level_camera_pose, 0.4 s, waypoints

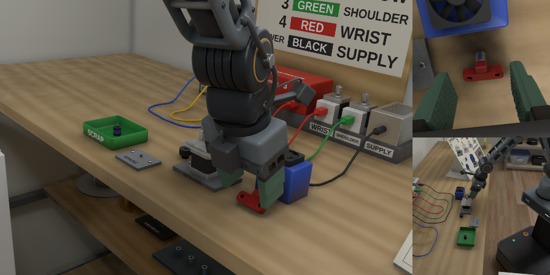R 80 273 550, 23 94 26, 71 2 -70, 58. Camera 1193, 3 36 93, 100 -7 0
R520568387523594526571502430058

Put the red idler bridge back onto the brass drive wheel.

R522573389524594526571501429058
